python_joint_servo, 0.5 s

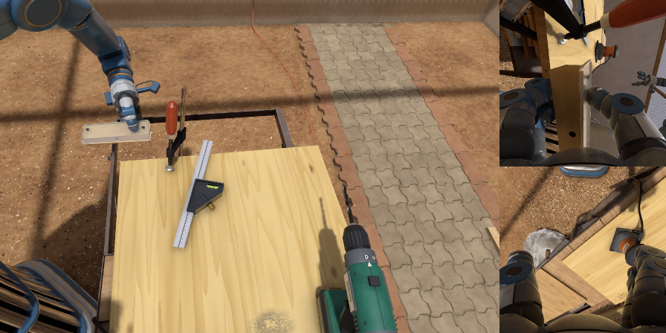R joints -21 47 9 71 -25 74 -53, 530 20 1133, 0 0 -100, 0 100 0, 115, tips 0 -72 116, 15 70 117, -15 70 117. L joints 81 58 -22 76 65 102 15, 167 566 907, 80 -52 -28, 23 -15 96, 28, tips 0 14 115, 15 -36 117, -15 -37 117. Torso joints 246. Camera 675 252 1528, -28 51 -81, 81 58 8
right.servo_j([-0.360, 0.814, 0.160, 1.240, -0.443, 1.294, -0.925])
right.gripper.move(0.115)
right.move_thumb(0.000, -0.072, 0.116)
right.move_index(0.015, 0.070, 0.117)
right.move_middle(-0.015, 0.070, 0.117)
left.servo_j([1.414, 1.018, -0.387, 1.330, 1.127, 1.782, 0.255])
left.gripper.move(0.028)
left.move_thumb(0.000, 0.014, 0.115)
left.move_index(0.015, -0.036, 0.117)
left.move_middle(-0.015, -0.037, 0.117)
torso.move(0.246)

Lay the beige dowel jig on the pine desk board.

left.servo_j([1.315, 0.817, -0.402, 1.794, 1.345, 1.450, 0.184])
left.gripper.move(0.013)
left.move_thumb(0.000, -0.005, 0.100)
left.move_index(0.015, -0.017, 0.111)
left.move_middle(-0.015, -0.017, 0.111)
